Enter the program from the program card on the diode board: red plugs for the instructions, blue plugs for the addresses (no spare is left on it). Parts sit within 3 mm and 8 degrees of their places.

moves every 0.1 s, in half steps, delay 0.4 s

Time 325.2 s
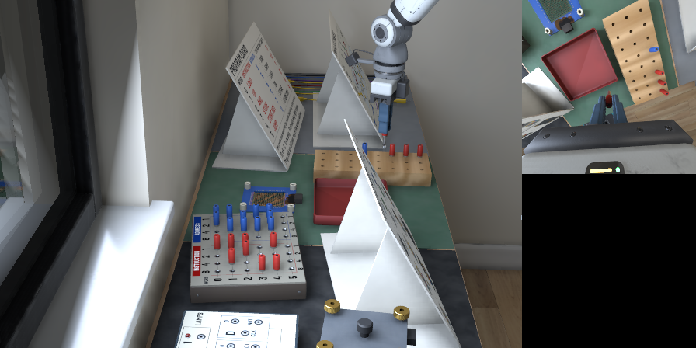C525 R568677681500600500545500589012e615553632

R417478422498526500500
R419478420498526500500
R421480418500524500500
R425482415500522502500
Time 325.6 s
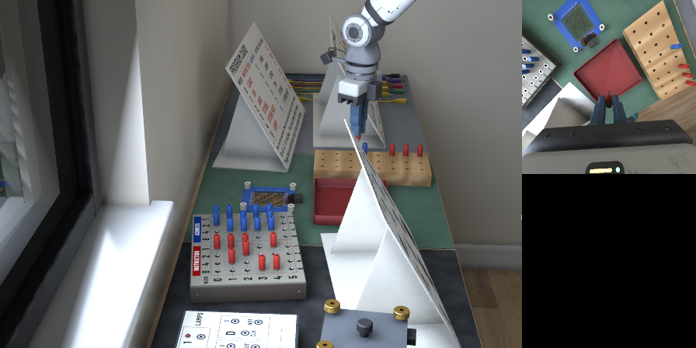C525 R551672665500600500561500579012e608552624

R428486411500522502500
R434490408498524502500
R445500401498528500500
R458514396498532500500
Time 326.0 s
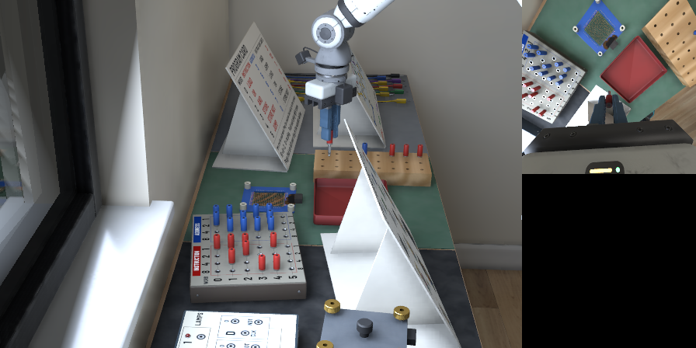C525 R535668649501600500574499567012e602553616

R466528393500534500500
R474536394500534502500
R480540395500536502500
R484544395498536502500
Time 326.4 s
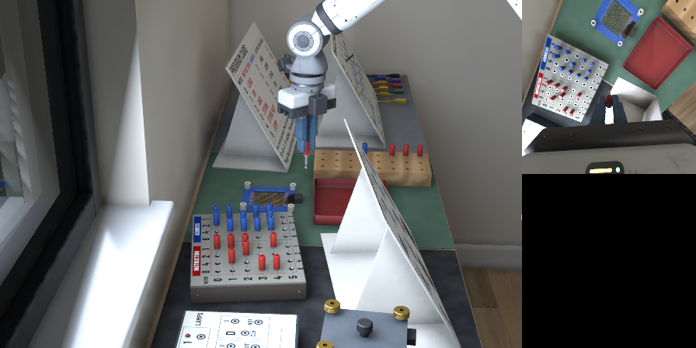C525 R523668629501600500586499551012e596555607

R486546394498536500500
R487546402498534500500
R488542414500530500500
R491538437500524500500
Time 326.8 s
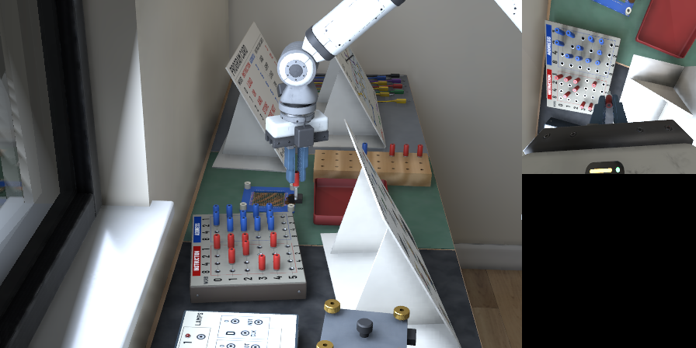C525 R518676607500600500596500529012e590558597

R495530459498516500500
R498520480
R499508492500502502500
hold
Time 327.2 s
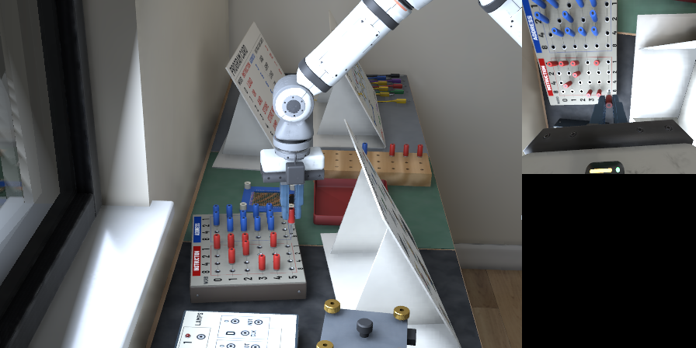C525 R516685590501600501600499508012e584563589

hold
hold
hold
R504524502
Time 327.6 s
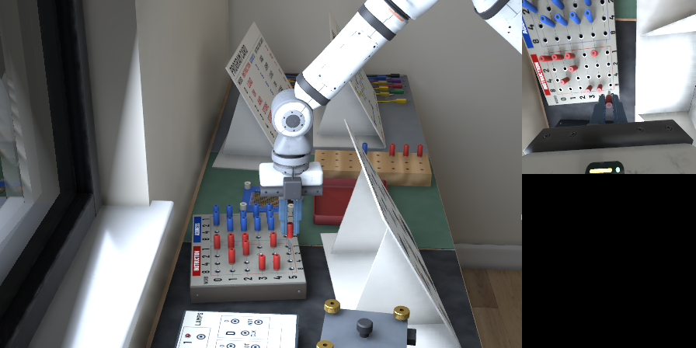C525 R516688587500600500600500504012e583564588

R506546503
R506554503
R502542500
R502538500
R498540500
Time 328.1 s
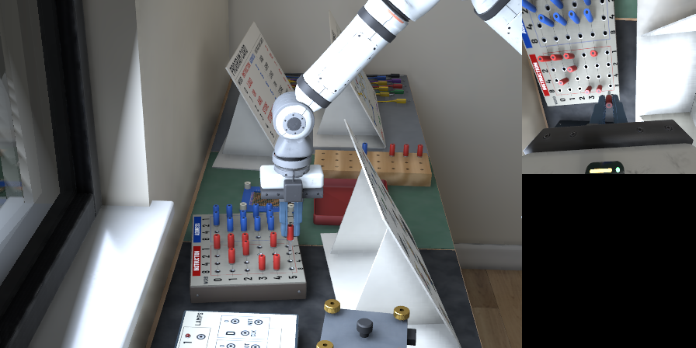C525 R516692587500600500600500504012e581566588

R498538500
R500530500
R500516500
hold
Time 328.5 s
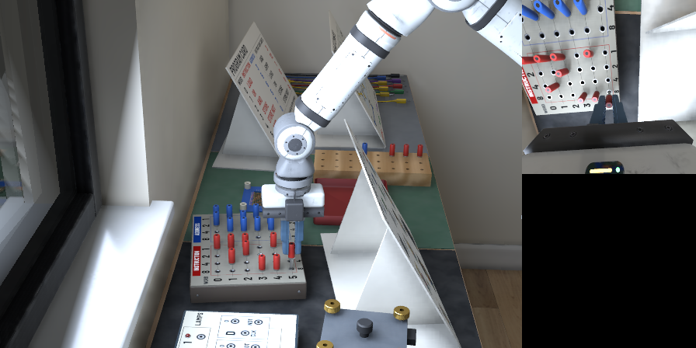C525 R517700587500600500600500504012e578570588

hold
R498502500500500500510
R498502500500500500506
hold
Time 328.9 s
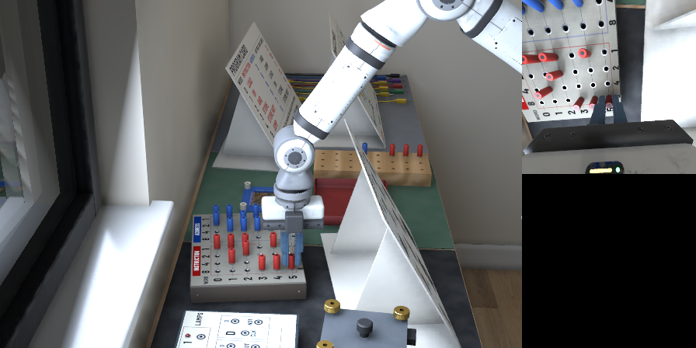C525 R517705587500600500600500504012e575573588

hold
R502488500
R502472500
R500458500
R500454500
R500458516
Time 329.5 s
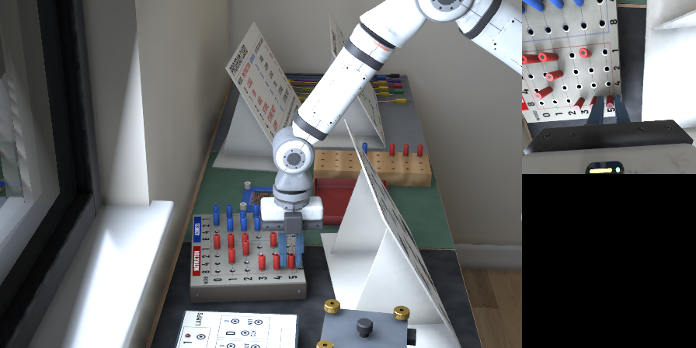C525 R516705587500600500600500504018e576573588

R503464545500504500500
R501472577500506500500
R502482601500508500500
R501490613500508500500
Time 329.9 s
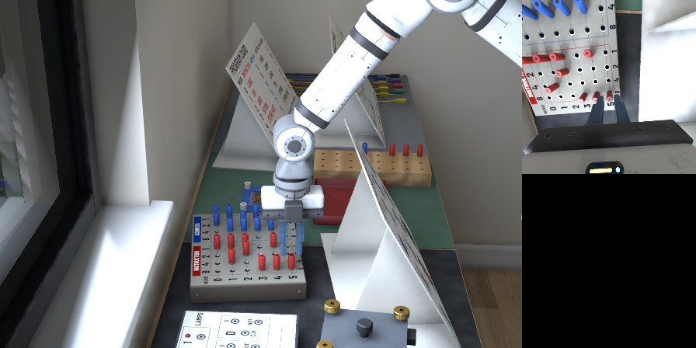C525 R516698587500600500600500504018e579570588

R500492617500510500500
R503492615500508500500
R503494615500508500500
R505494615500508500500
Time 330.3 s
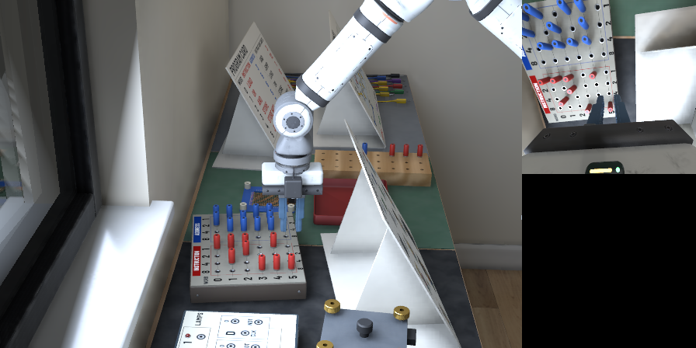C525 R517692601500600500600500501018e581566595

R505494615502510500500
R515494613502508498500
R530498608502506500500
R546500604500506500500
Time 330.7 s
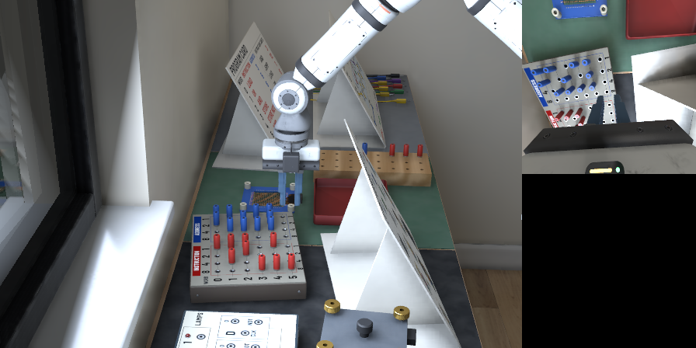C525 R517691624500600499600500495018e583567608

R559502598500506500500
R568502591
R572504587502504500500
R576504587
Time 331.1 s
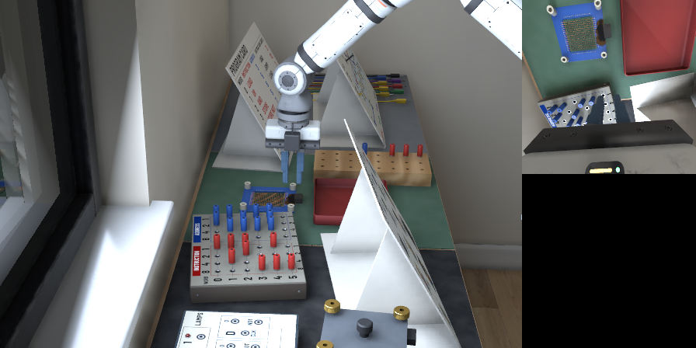C525 R520690647500600500599500489018e585570619

R576504587
R577504585
R577504583500498498500
R579504584
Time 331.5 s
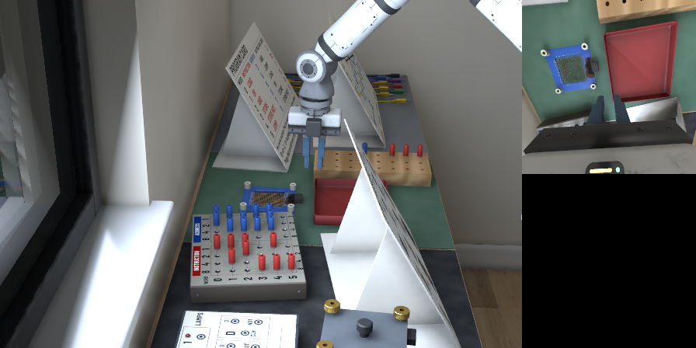C525 R533691666500600500599500486018e592568630

R579506584
R579506584502498500500
R579504584
R579504586500498500500
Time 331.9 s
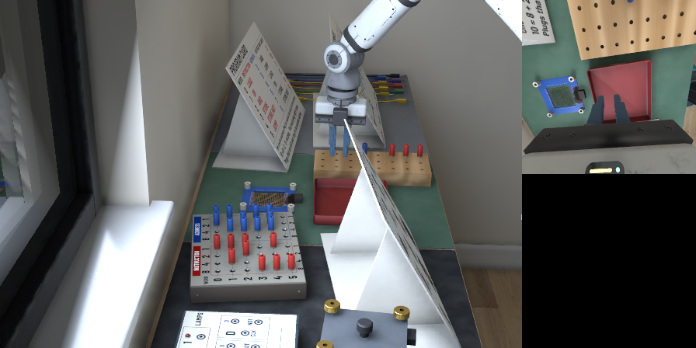C525 R549692683500600500599500486018e599568639

R577508585500498500500
R573514579500498498500
R565518566502498498500
R549522550
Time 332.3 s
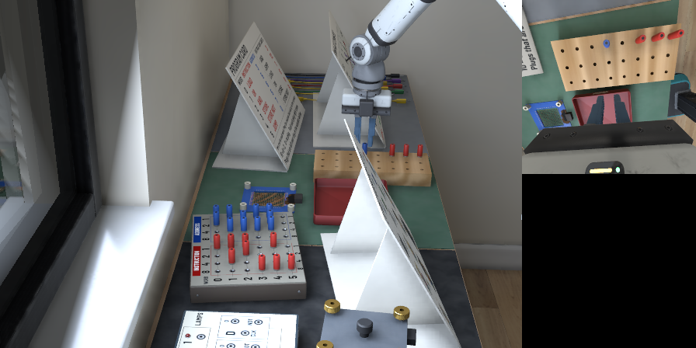C525 R565693700500600500599500487018e608569649

R530524534
R516518520
hold
hold
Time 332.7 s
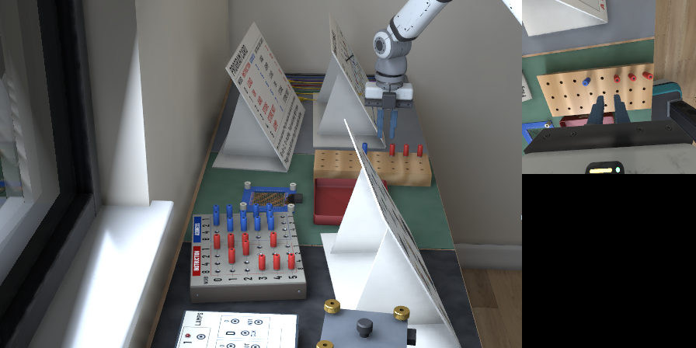C525 R581696717500600500599500489018e616574659

hold
R498508498
R498520498
R498530498
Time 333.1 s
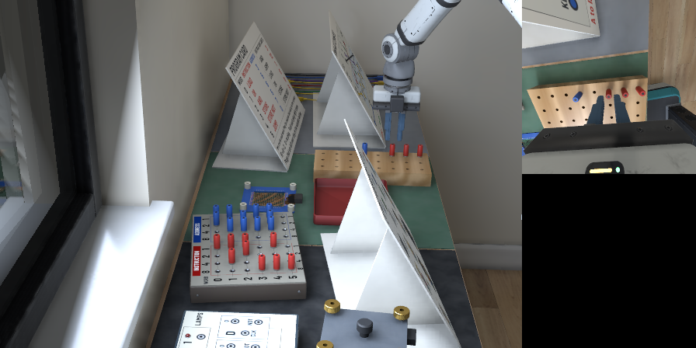C525 R585699721500600500599500489018e617576661

R498532500
R500528500
R500518500
R500510500
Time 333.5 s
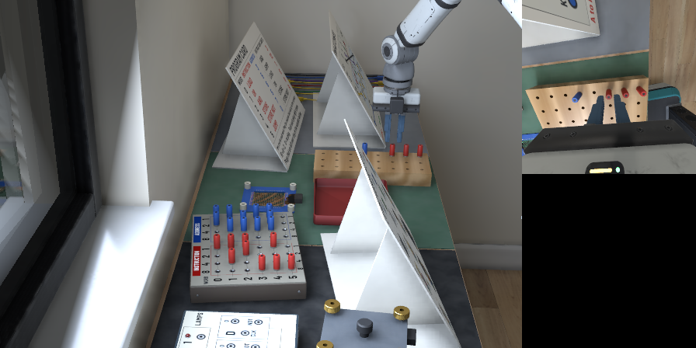C525 R584701721500600500599500489018e617577662

hold
hold
hold
R500498500500498500482
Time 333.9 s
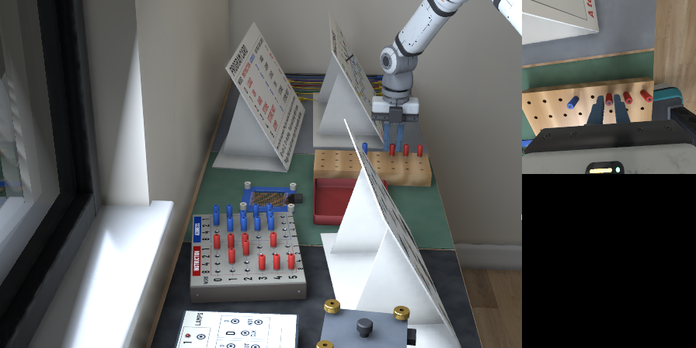C525 R584706720500600500599500489018e616580664

hold
hold
hold
hold
hold
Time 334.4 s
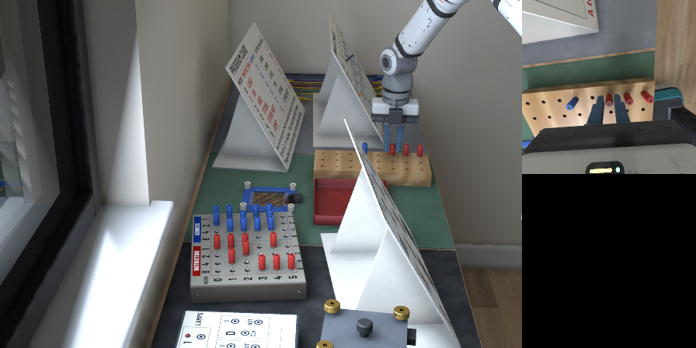C525 R584707720500600500599500489017e615580664

R500488500
R500466500
R502438500
R502418500
R489416487
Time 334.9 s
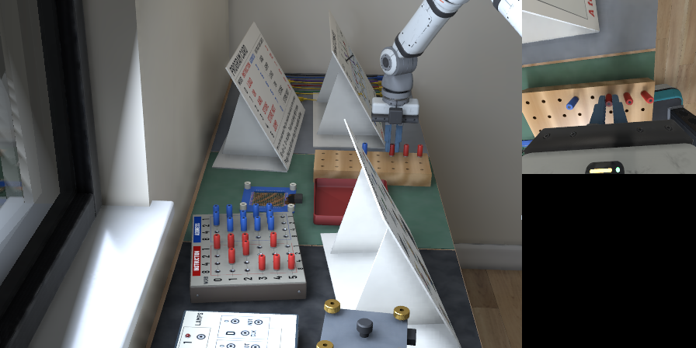C525 R584706720500600500599500490012e616580663

R466428462498498500500
R445448435498496500500
R431470421500494500500
R425484415500494500500
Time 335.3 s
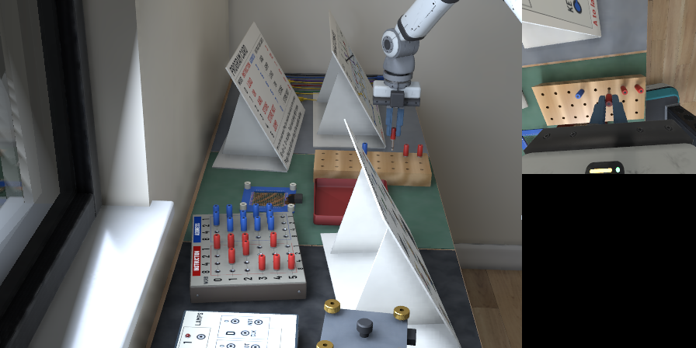C525 R584694721500600501599500490012e618574660

R422492412500494500500
R422494412498494500500
R422494410498494500500
R422494412500494502500
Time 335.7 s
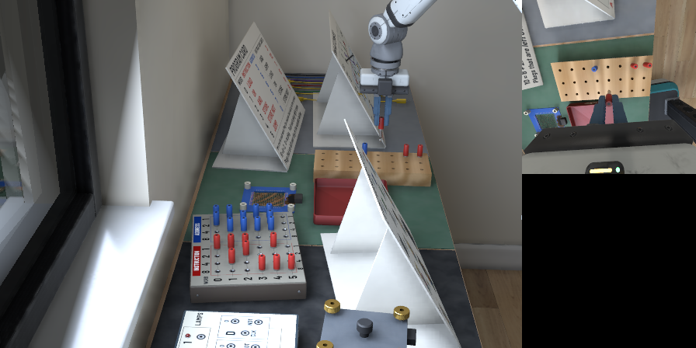C525 R571684705500600500600500493012e613565648

R424494413500494502500
R424494413498494500500
R424494413498492500500
R422496410500492500500
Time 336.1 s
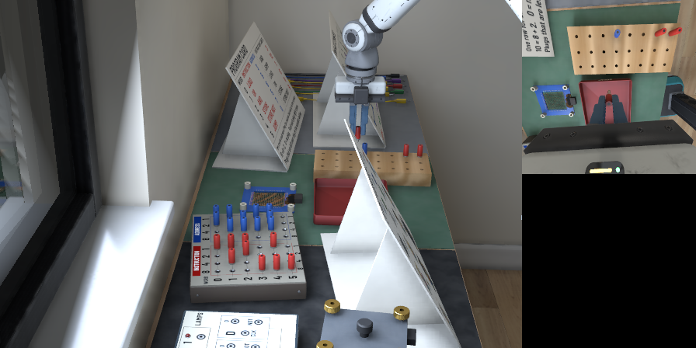C525 R555683688500600500600500497012e605562638

R424496411500494502500
R424496411500494502500
R426496411498492502500
R433498406
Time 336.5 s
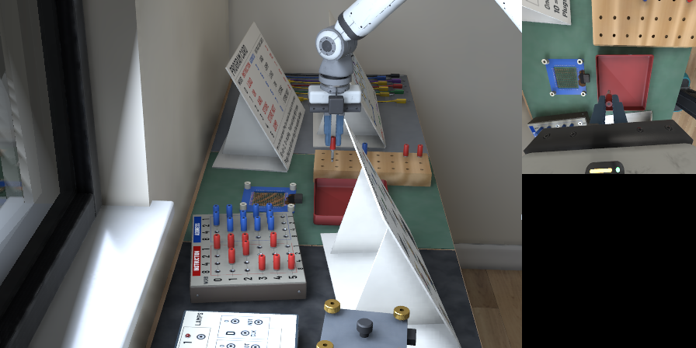C525 R541682672501600500600499502012e599562632

R443498399500496500500
R460502393
R477504387500500500500
R489506384498502502500
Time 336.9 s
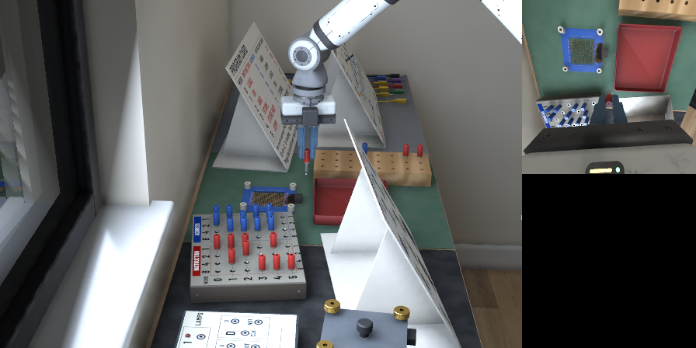C525 R525681654500600500600500506012e592564622

R493506384
R495506385498502500500
R496508383500504500500
R497510389
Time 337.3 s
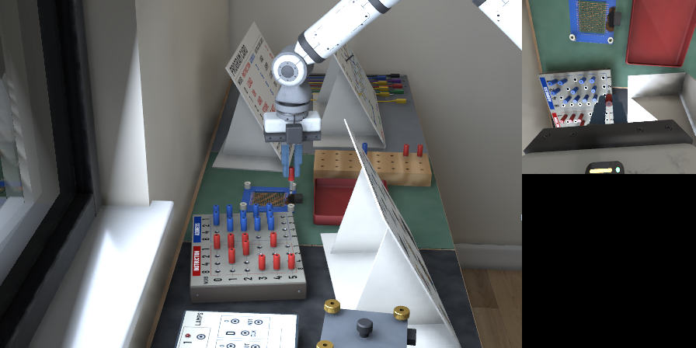C525 R518682629500600500600500507012e587563609

R497514403
R498518427
R499520454498502500500
R499516476
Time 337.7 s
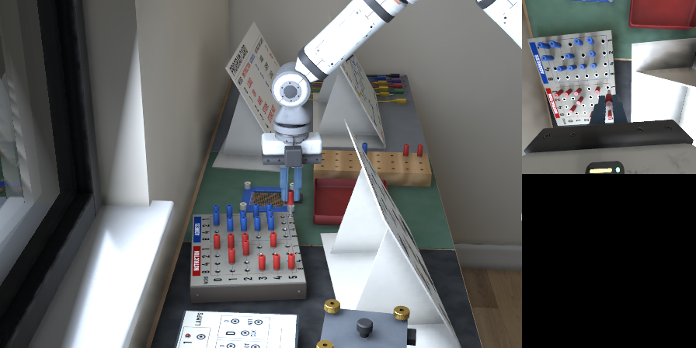C525 R517683608500600501600500505012e586562600

R499508490
hold
hold
hold
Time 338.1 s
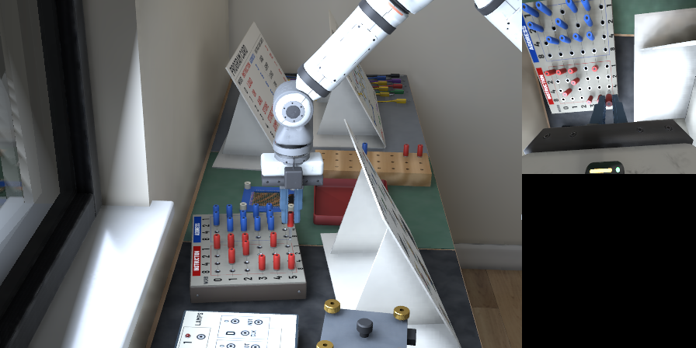C525 R516687594500600500600500504012e584564592

hold
R500524500
R500548500
R498554500
R498542500
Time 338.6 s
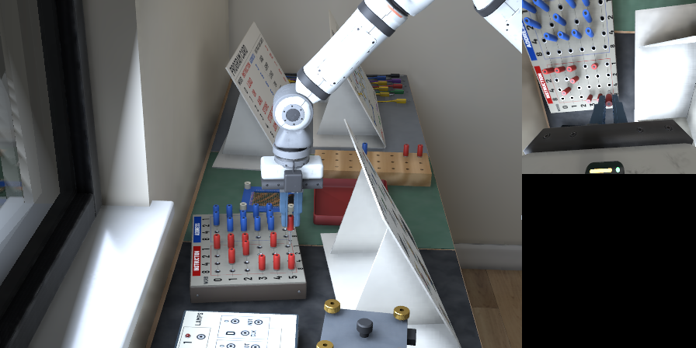C525 R516688594500600500600500504012e583564591

R502538500
R502542500
R498540500
R498530500
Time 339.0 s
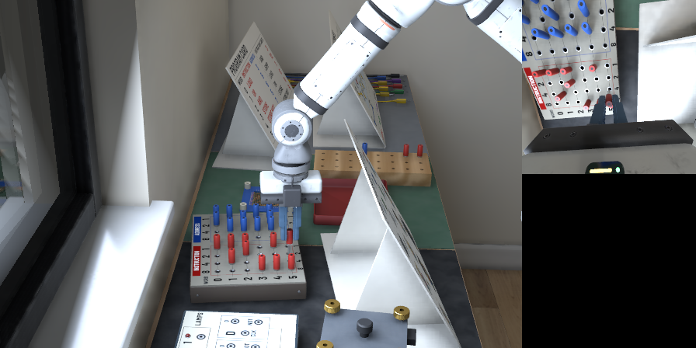C525 R516696594500600500600500504012e580568591

R498514500
hold
hold
R500500500
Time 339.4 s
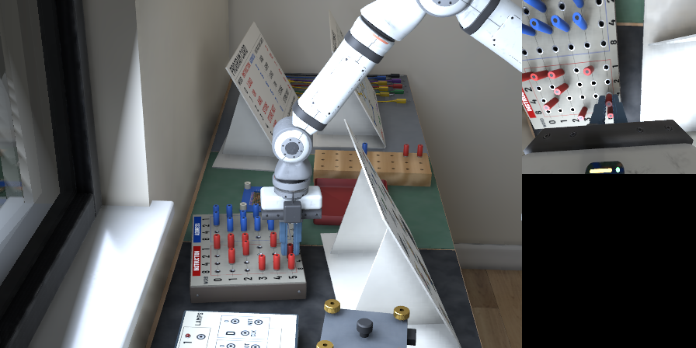C525 R516704594500600500600500504012e575574592

hold
hold
hold
R500500500500500500510
R500500500500500500506
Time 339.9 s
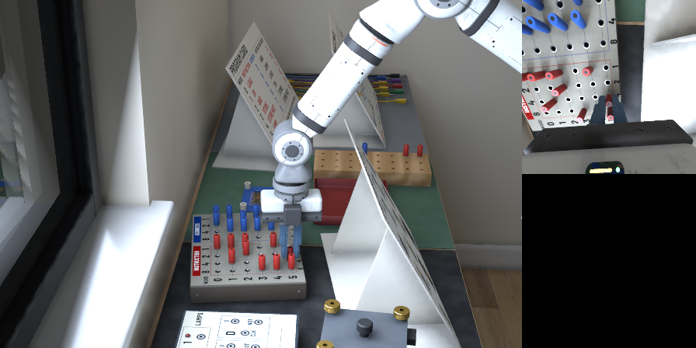C525 R516705594500600500600500504012e576574592

hold
hold
R500494500
R500478500
R500458500
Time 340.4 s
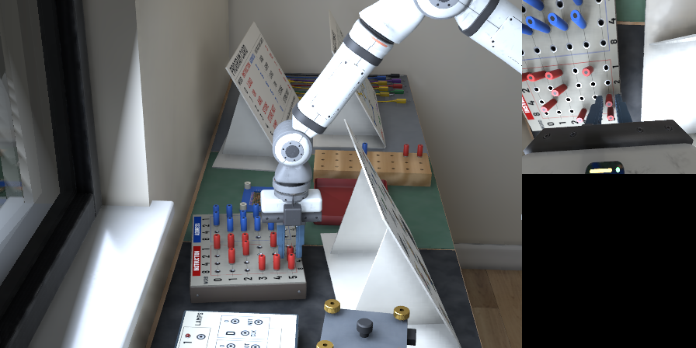C525 R516705594500600500600500504021e575574592

R500438500
R500440500
R500462500
hold
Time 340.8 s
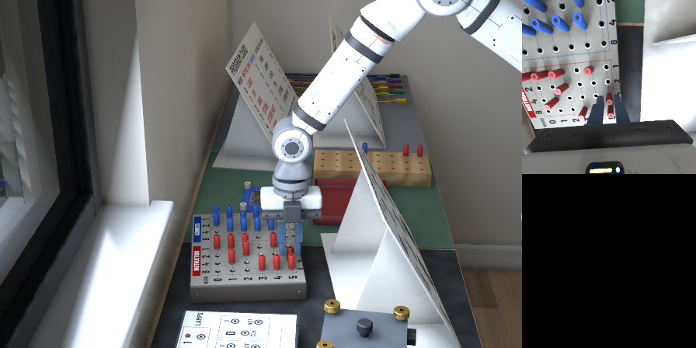C525 R516701594500600500600500504018e577571592

hold
hold
R494480497500500500540
R485458494500500500540
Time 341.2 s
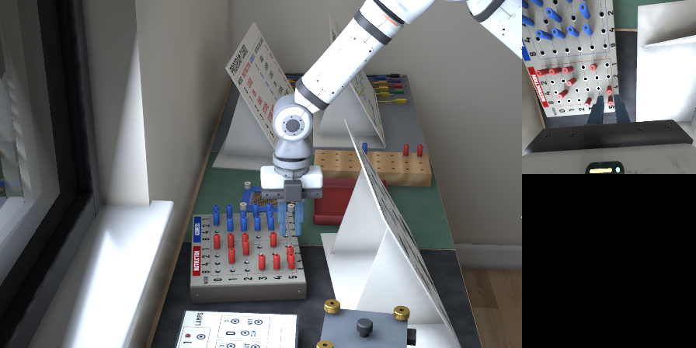C525 R516692594500600500600500504018e581567591

R464436484500500500540
R445430473500500500540
R430430466500500500540
R428436465500500500540
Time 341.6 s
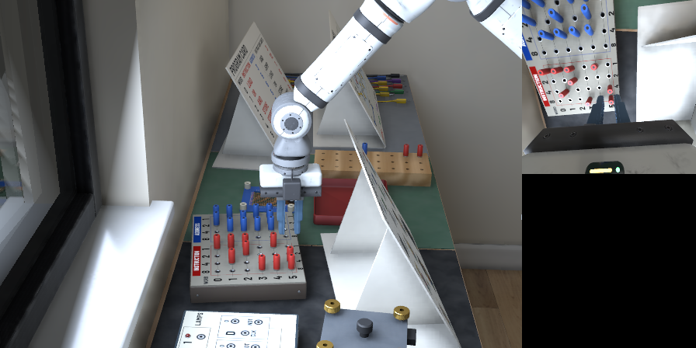C525 R515690594500600500600500504018e581566591

R439446471500500500540
R456462479500500500540
R477480487500500500540
R490492497500500500535
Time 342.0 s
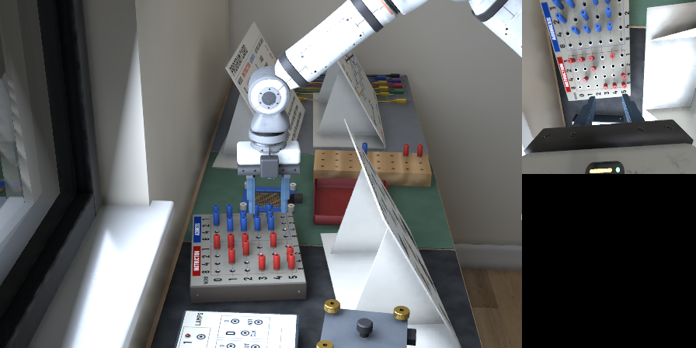C525 R502675587500600500600500504057e581567588

hold
hold
R502502500
hold
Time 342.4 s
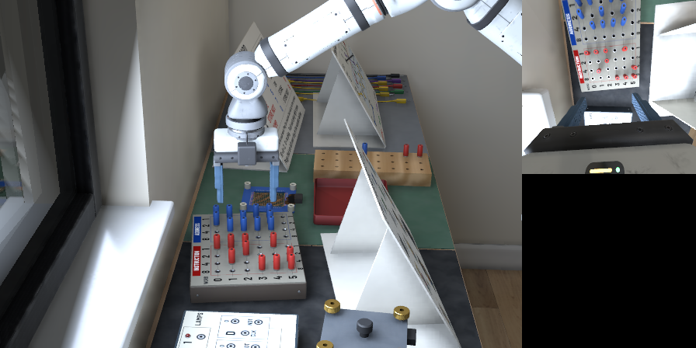C525 R495670584500600500600499504093e579569586

hold
hold
hold
hold
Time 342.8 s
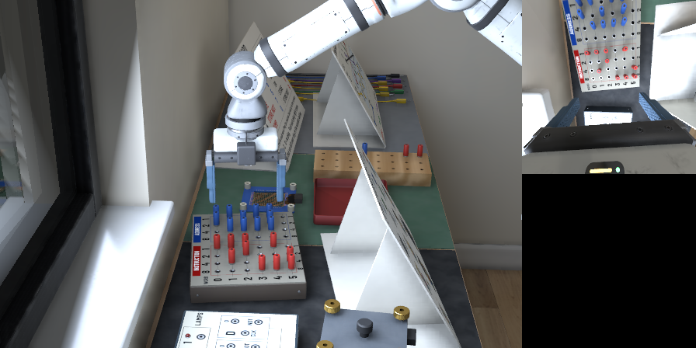C525 R496670585500600500600500504110e579569587

hold
hold
hold
hold
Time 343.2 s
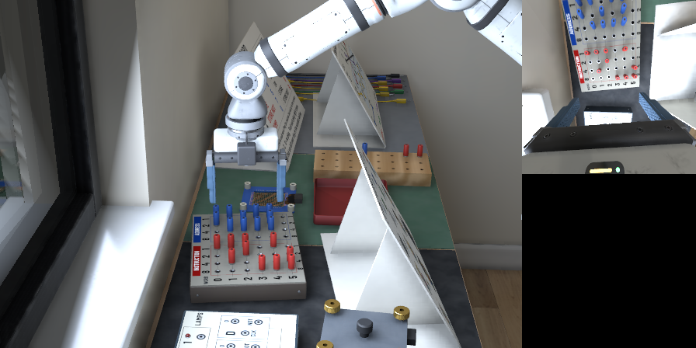C525 R496670585500600500600500504110e579569587

hold
hold
hold
hold
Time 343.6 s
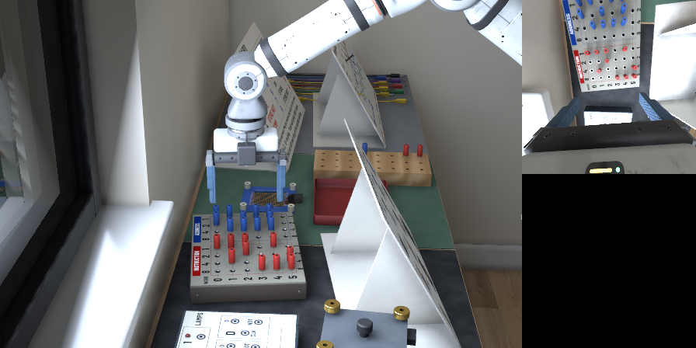C525 R496670585500600500600500504110e579569587

done
